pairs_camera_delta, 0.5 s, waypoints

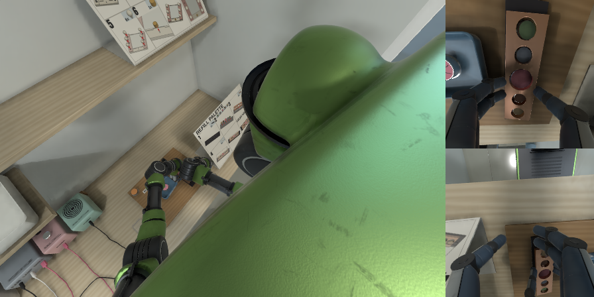R -95 142 926, -1 49 87, -57 71 -40, 44, tips 0 -31 145, 12 30 147, -12 30 147. L -230 140 975, 9 41 91, 58 -76 29, 42, tips 0 30 145, 12 -29 146, -12 -29 146. Base. Camera 969, 0 -47 -88

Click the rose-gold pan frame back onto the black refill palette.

R: position x=+0 y=+0 z=+0 rotation rx=+0.0 ry=+0.0 rz=+0.0 thumb thumb_x=+0 thumb_y=-1 thumb_z=+0 index index_x=+0 index_y=-1 index_z=+0 middle middle_x=+0 middle_y=+0 middle_z=+0 | L: position x=+1 y=+0 z=+4 rotation rx=-5.5 ry=-3.6 rz=+2.0 grip=-15 thumb thumb_x=+0 thumb_y=-32 thumb_z=-11 index index_x=+0 index_y=+27 index_z=-10 middle middle_x=+0 middle_y=+28 middle_z=-11 | base forward=+0 left=+0 turn_left=+0.0
